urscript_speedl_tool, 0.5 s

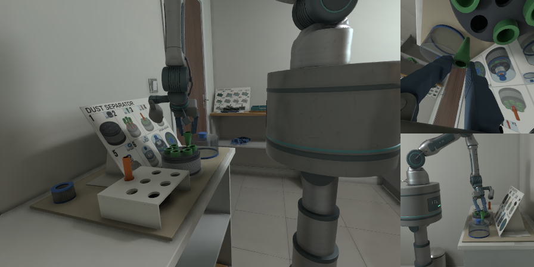R -78 173 779, -2 79 62, -100 0 -4, 31. Base. Camera 1177, -1 23 97, 100 6 0

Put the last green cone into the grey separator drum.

speedl(in_tool([-0.003, 0.002, -0.063, -0.44, 0.00, -0.56]), a=5)
rq_move(185)
set_base([0.000, 0.000, 0.000])
